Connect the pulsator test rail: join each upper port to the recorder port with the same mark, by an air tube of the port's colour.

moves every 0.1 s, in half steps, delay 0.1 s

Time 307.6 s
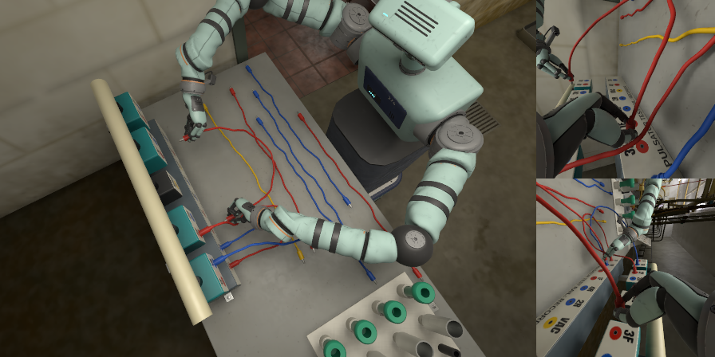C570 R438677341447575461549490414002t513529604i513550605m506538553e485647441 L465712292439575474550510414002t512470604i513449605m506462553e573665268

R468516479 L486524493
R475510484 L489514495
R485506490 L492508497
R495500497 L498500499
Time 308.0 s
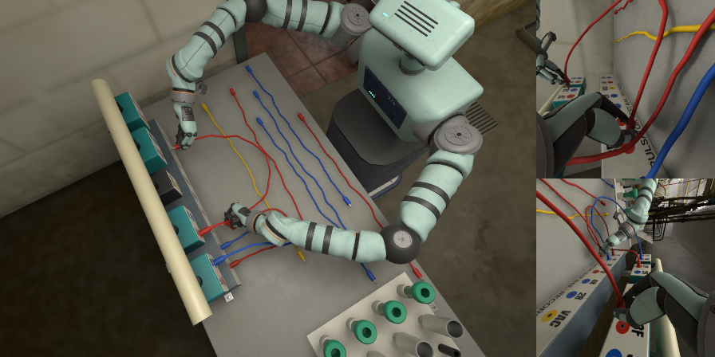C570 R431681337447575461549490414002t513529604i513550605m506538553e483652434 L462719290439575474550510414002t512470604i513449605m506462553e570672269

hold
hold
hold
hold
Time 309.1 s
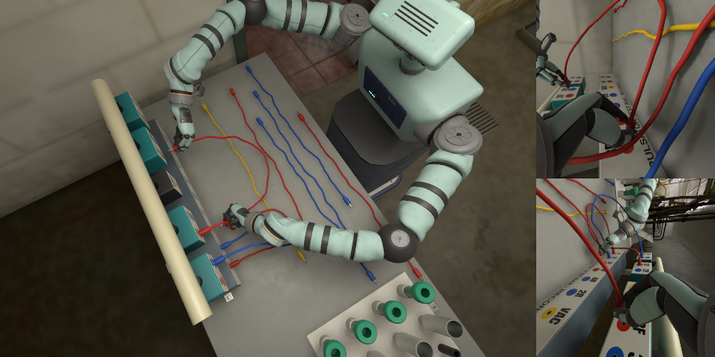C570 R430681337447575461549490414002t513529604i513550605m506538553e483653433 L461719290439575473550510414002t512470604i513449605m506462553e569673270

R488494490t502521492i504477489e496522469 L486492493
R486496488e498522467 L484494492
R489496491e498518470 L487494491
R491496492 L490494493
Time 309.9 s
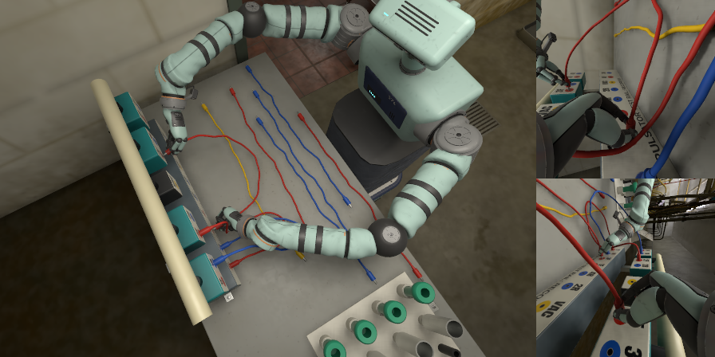C570 R426680334447575461549490414003t512528604i516549605m506538553e482657425 L456718288439575474550510414002t513470604i513449605m506462553e565676274

R497500498
hold
Rt505523491i502479490
hold
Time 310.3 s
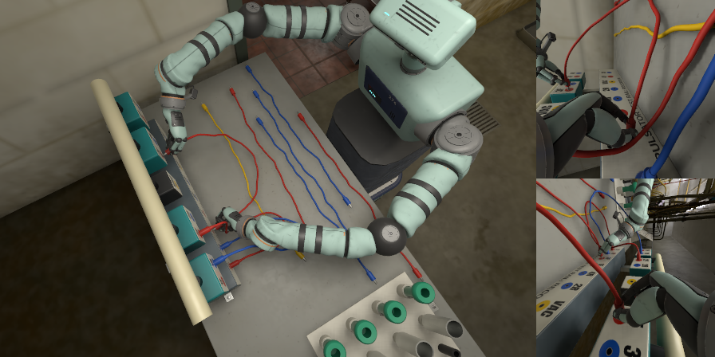C570 R425680334447575461549490414003t512528604i516549605m506538553e482657425 L456718287439575473550510414002t513470604i513449605m506462553e565676274

hold
R492500497 L497500498
R491500496 L493500496
R492498497 L493498493
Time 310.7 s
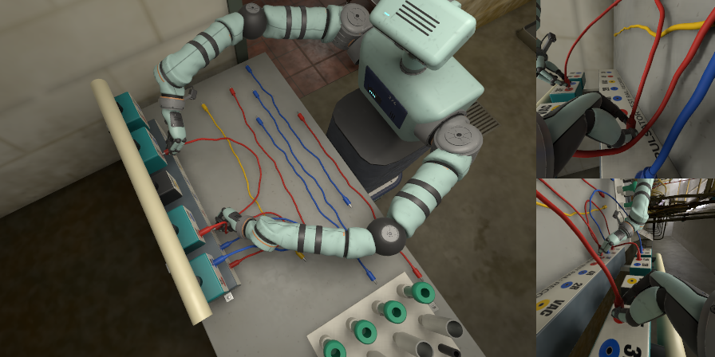C570 R425681333447575461549490414003t515528605i513549605m506538553e482657424 L455718287439575474550510414002t514470604i513449605m506462553e564677274

R491500496e501516477 L494500491
L494502491
L496500495
Rt500523490
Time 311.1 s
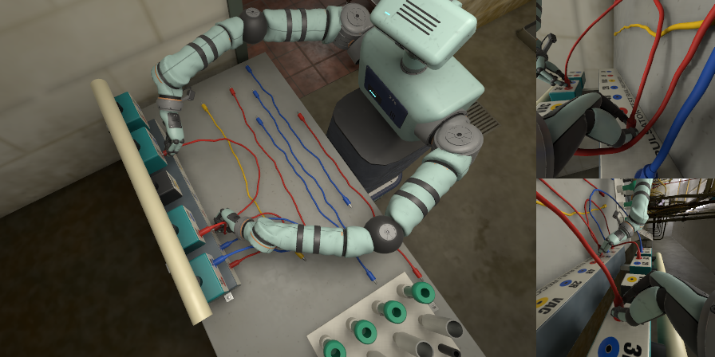C570 R424680333447575461550490414003t516528605i513549605m506538553e482659422 L455718287439575474549510414002t514470604i513449605m506462553e563678275

hold
Rt500518493i503484493
R498498499t500506498i501494498 L498498499t500484494i503517494m500500502
R500496500t500499500i500501500 L500498500t499497498i501505498m500502505
Rt500499500i500501500 L500498500t499506500i500497500m500501508
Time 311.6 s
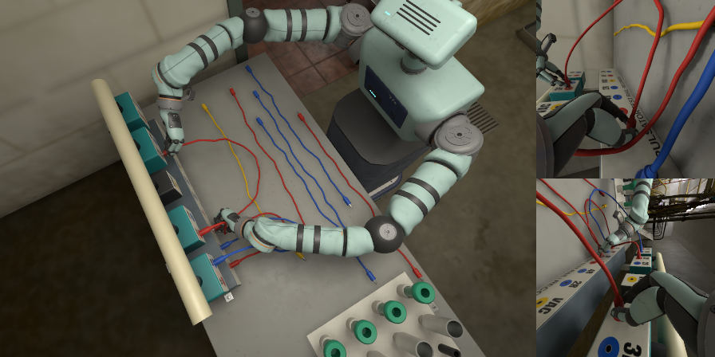C570 R424680333447575461549490414004t516528605i513550605m506538553e482659422 L455718287439575474549510414002t514470604i513449605m506462553e563678275

R503496502499500502500t500498500i500502500 L503496502t498507500i499496500
R514496507499500504500t500498500i500502500 L513496506498500503500t498506501i499496501e507492493
R525498514498500506500t500497500i500502500 L523498513497500505500t498505501
R531498515497500505500t500498500 L526496515497500508500m499500502
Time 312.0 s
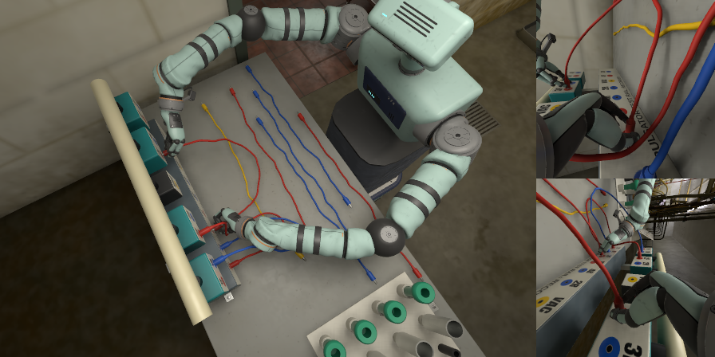C570 R425681333445574461549490414008t516525605i513553605m506538553e482659424 L456719287438574473550510414010t513477604i512444605m506463560e565676274

R528500516497500505500t497504500i500499501m499499510 L525496516t500497500i500503500
R518500509498500503500t497506500i500497501 L517500511499500502500t501493500i501506500
R508500503i500496500 L509500504i501507500m500500501
Rt499505499i500495499m500500503 L504498501t501497499i501504499
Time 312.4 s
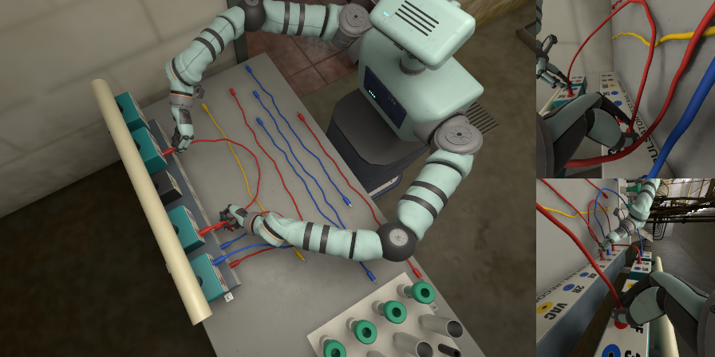C570 R429681336443571459549490414003t513529605i513551606m505536562e482658433 L459719290436571472549510414004t512473605i513448606m505463562e569673270

R503496499t499501500i500498500 L502496501t501489497i501511497m500500499
R501494498i500499500 L499496502t500499500i500501500m501500500
R498494496 L498496499t500500501m501500500
R497496498 L498496496t501495498i501506498
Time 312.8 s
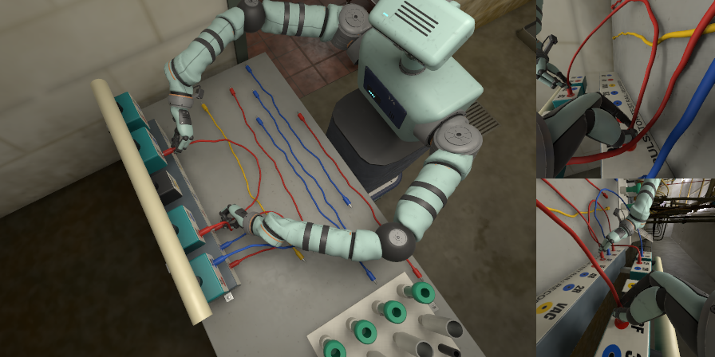C570 R428681335443571459550490414001t513529605i513549605m505536563e482659432 L459718289436572472549510414001t513471604i513451606m506463562e568673271

R494498498 L496498495t502485495i503516494m500500497
R492500497 L494498494t501489496i502512496
R489500495t500505498i501496499 L491500492t500489496i502512495
R486502493t499509497i501493498m500500498 L488502490t499488496i501513495m500500497
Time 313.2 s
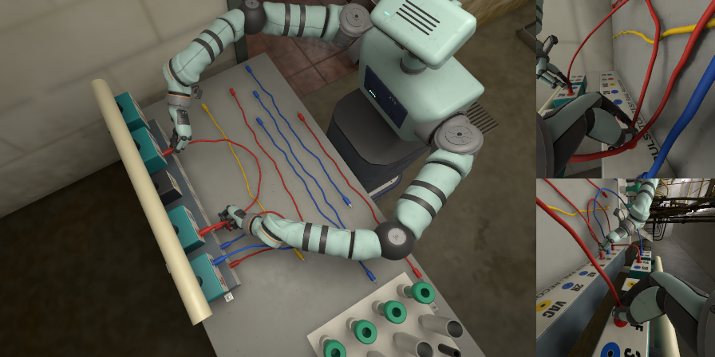C570 R427681335443571459550490414001t514529605i513549605m505536563e482659430 L458718289436572472549510414000t515469604i515453605m506463560e568675271

R484504492 L486502488t499487495
R483506493t497508498m500500498 L485504486t499486495i501514494m500500497
R481506492m500500498 L484506485t499484494i502515494
Lt499487495i502513495m500500498
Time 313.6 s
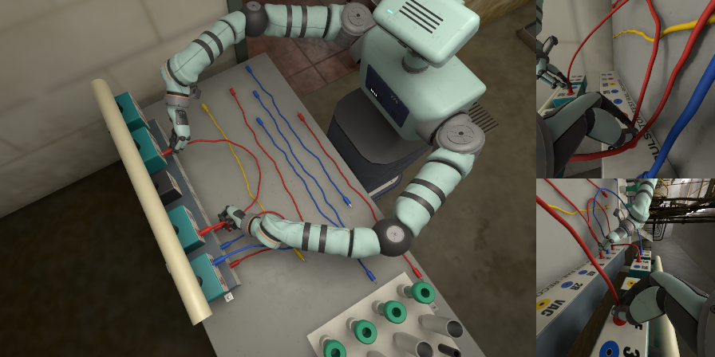C570 R427680335443571459550490414001t516530605i514550606m505536561e482660428 L458718289436572472549510413000t515469604i514453605m506463557e566677273

R486508493t494506498i501490497 L487504484
Lt499488496i502511496
Lt498494498i501506498m500500501
hold
R484506492 L487502484i500506498m499500502
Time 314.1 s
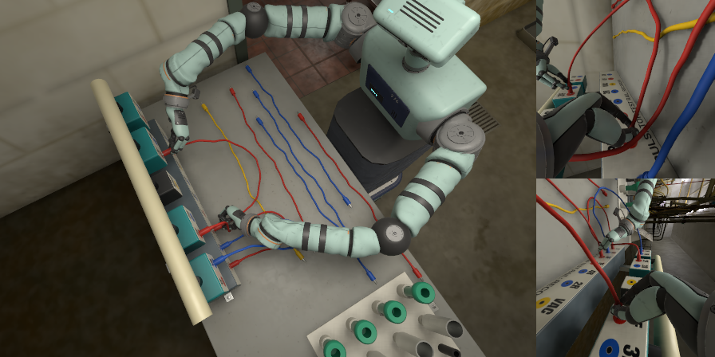C570 R426680335443571459550490414001t518530604i513551606m505536559e482660427 L458718289436572472549510413000t515470604i514453605m506463555e566677273

R479506491 L485502483
R482506491t496509498m500500499
R493506496t501508498i501492498 L489504491m500500501
R511500502t502503499i500497499 L499498497t498497499i500503499m500500502
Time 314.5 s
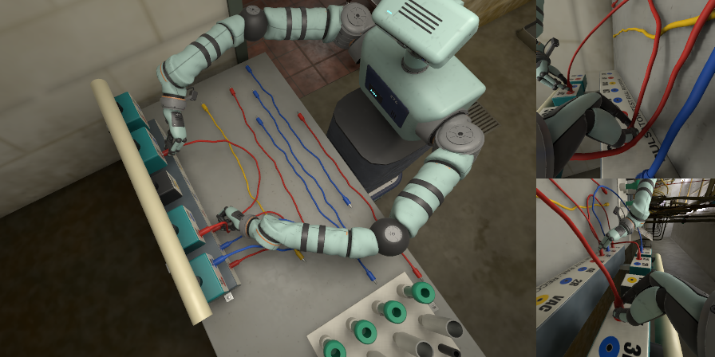C570 R424681334443571459550490414002t512529605i513551606m505537559e482661425 L457718288436572473549510413000t515470604i514453605m505463557e566677273

R522496507t502500500i500501500m500500501 L509496504499498502500t498503500i500496500m500501503
R522494507t503499500i500501500m500500501 L510494507t498507500i499492500m500500504
R517492507t503499500i500502500 L511492505t499507501i499491501m500500503
R514490507t501498500i500503500 L511490505t499507501
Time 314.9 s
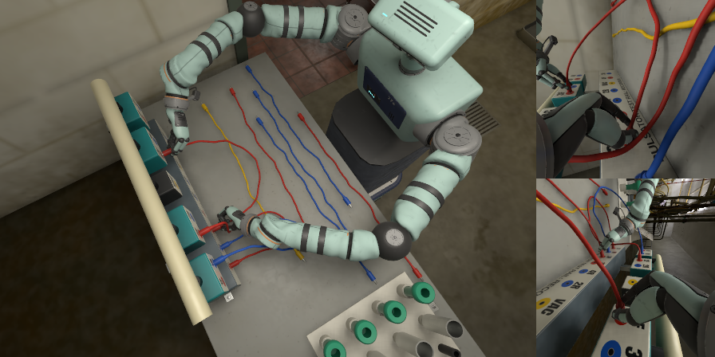C570 R426681334443571459550490414005t513527605i513552606m505537559e481659430 L457719288436572472550510414003t513472604i514450605m505464560e567675271

R511486505t500495499i500506499 L511488505t500505500i500497500m500500501
R508476503t499496499i500504499m500500501 L508476505t500504500
R508466503m500500502e503482492 L507464504e500478500
R507462504t499499500i499500500 L508460505t500499500e500476500
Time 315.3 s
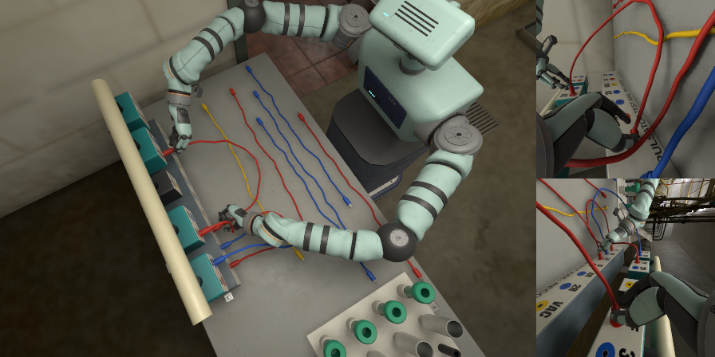C570 R428678335443571459550490414011t514524605i513557605m505537560e482658431 L459716289436571472549510414013t513479604i513444605m505464562e569672270

R507464504t499500500i500499500 L508464505e500484500
R506478502m500500501 L505478503e496496502
R503492502t499500500 L503492502
Lt500499500
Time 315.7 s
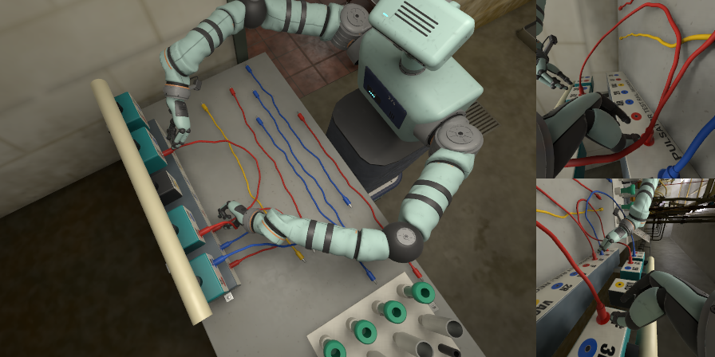C570 R429672336443571459550490414012t513523604i513557605m505537562e482654431 L460709290436571472550510414012t513478604i513444605m505464562e569667270

hold
R504498501t500501500i500499500
R504508501t500506499i500495499 Lt499500500
R503520499t500501500i500499500
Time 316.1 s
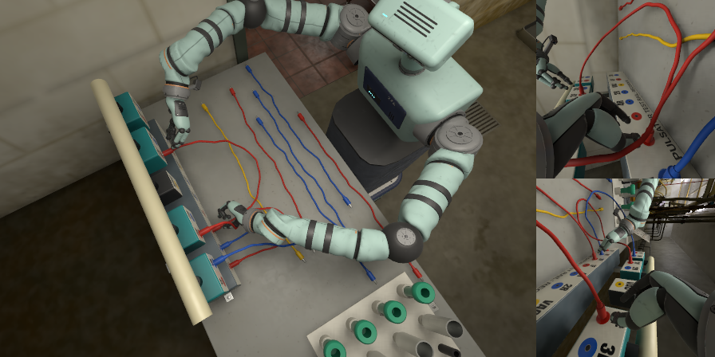C570 R429672336443571459550490414012t513522604i513556605m505536562e482654432 L460709290436571472549510414011t513477604i513444605m505464562e569667269

R502526501t501508498i501492498m500500499
R502526501t500498501i500501501m500500501
R502524501
R504522501t499499501i499501501m500500501
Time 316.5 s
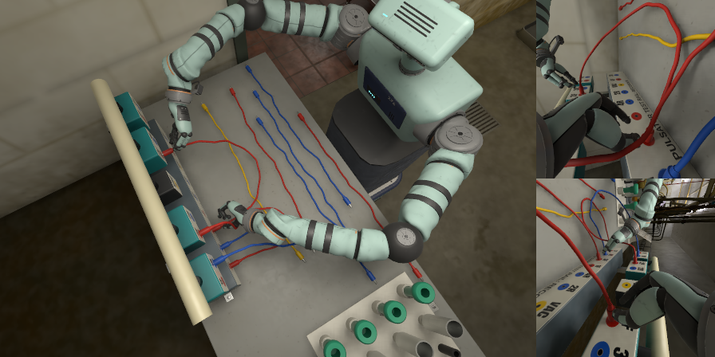C570 R429678336443571459550490414004t513528603i514551604m505536562e482657432 L460709290436571472549510414011t513477604i513444605m505464562e569667270

R506512502
Rt501508498i501492498m500500499
Rt500503500i500497500
R503498499t501506498i501495498 Lt500501500
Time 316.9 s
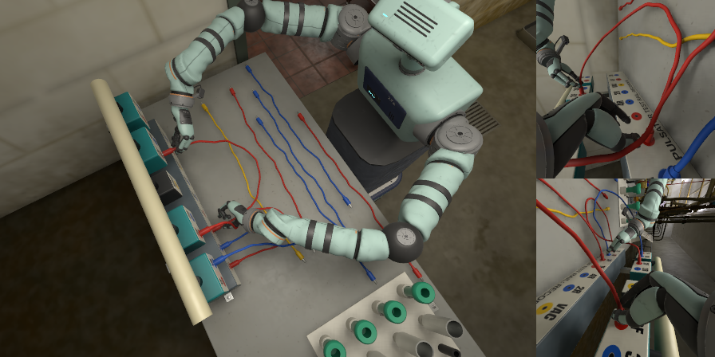C570 R429681336443571459550490414005t513527604i513551605m505536563e482658433 L460709290436571472549510414011t513477604i513444605m505464562e569667269

R499496497t501512496i502488496m500500498
R497496498t500501500i500499500m500500501
R495496497t500508498i501492498m500500499
R492498497t501516493i503484493m500500497
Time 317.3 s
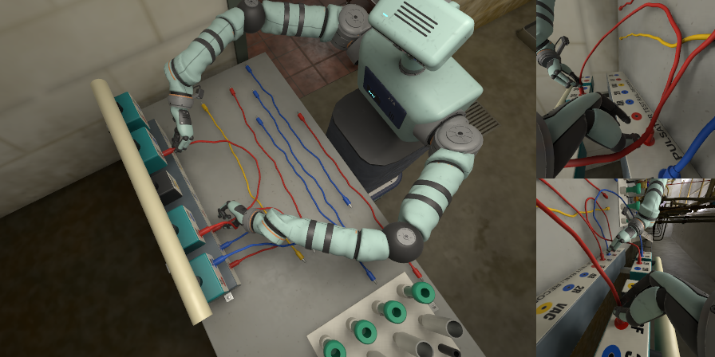C570 R429681335443571459550490414000t514531603i514547604m505536561e482659432 L460709290436571472549510414012t513478604i513444605m505464562e569667269

R491500496t501521491i504479490m500500497
R486500496t501521491m500500497
R484498495m500500497
R481500492
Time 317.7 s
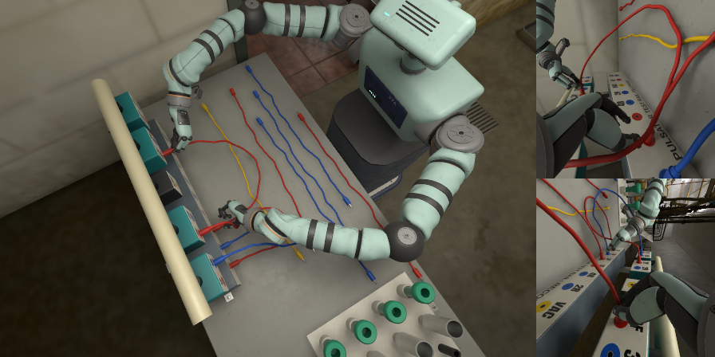C570 R428681335443571459550490414000t515532603i514547604m505537559e482659430 L460709290436571472549510414012t513478604i513444605m505464562e569667270

R479502491m500500497
R483504493
hold
Rm500500498
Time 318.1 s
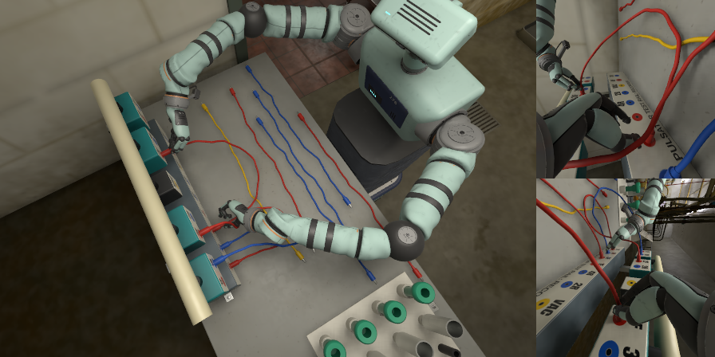C570 R426680335444572459550490414000t515532603i514547605m506537555e482660427 L460709290436571471549510414012t513478604i513444605m505464562e569668270

hold
Lt500499500
hold
R480502494i503479490m500501499
R477502495
R478504493
